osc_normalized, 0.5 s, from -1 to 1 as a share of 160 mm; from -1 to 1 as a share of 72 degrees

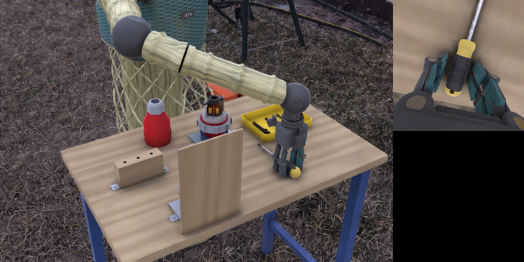R 882 -83 22, 0 0 -100, 9 100 0, 50. Base. Camera 1723 -943 913, -71 45 -54, 55 84 -2

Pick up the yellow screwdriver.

[0.004, -0.002, -0.012, 0.003, -0.002, 0.000, 0.52, 0.000, 0.000, 0.000]
